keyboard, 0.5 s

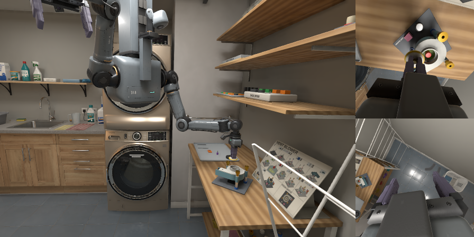R -280 -130 487, 30 90 -31, -72 0 -69, 94. L 377 459 1127, 0 100 0, 7 0 -100, 10. Base. Camera 1515, 1 19 98, 100 -3 0

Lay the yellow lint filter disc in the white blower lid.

L> a2 f30 s45 x10
